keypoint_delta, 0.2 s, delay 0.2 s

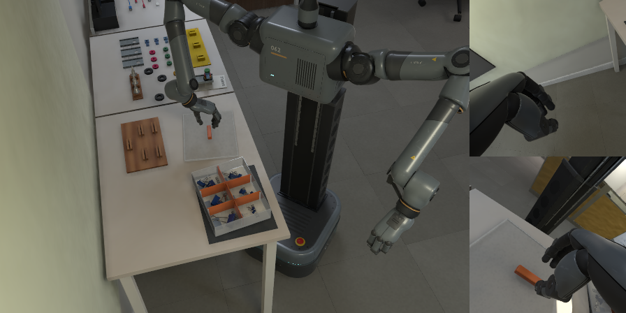R -149 1297 1369, -1 100 -1, 99 1 11, 34, tips 17 22 123, 26 72 125, 6 72 124, -15 72 121. L 390 1182 715, 0 100 1, 75 -1 66, 15, tips 17 -31 123, 25 -63 125, 6 -63 125, -13 -41 67. Base. Camera 1383, -2 74 67, 100 3 0

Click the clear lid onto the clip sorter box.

R502520504498500498507499503t500499500i500500500m500500500r500500500 L500500500504500503497500497t500500500i500500500m500500500r500500500 B500500500
